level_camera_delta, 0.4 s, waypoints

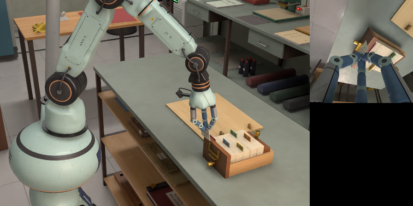R 179 739 1230, 16 99 -2, 89 -13 43, 0, tips 0 -9 146, 6 4 146, -6 4 146. Base. Camera 898, 0 47 89, 100 0 0

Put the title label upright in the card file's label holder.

R520505471499500500500t500510495i488493492m511492492 B500500500
